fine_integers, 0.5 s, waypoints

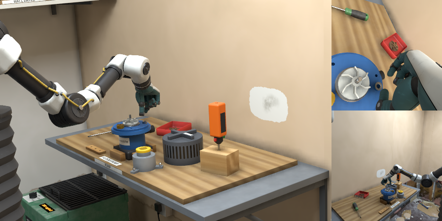R 599 -329 162, 0 1 -100, 97 23 0, 15, tips 17 26 107, 17 68 108, 7 43 74, -10 40 66, -21 39 59. Base. Camera -1112 -1277 640, 87 44 -23, 43 -90 -7
59907,-32878,16220,-19479,-24561,-34,1511,1720,2564,10663,1739,6834,10777,658,4318,7421,-1023,4038,6590,-2122,3931,5909,0,0,0

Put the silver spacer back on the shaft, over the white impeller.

59807,-32833,12644,-19485,-24569,-27,1521,1740,2489,10591,1741,6827,10781,660,4319,7433,-1027,4034,6541,-2085,3935,5927,4,-6,0
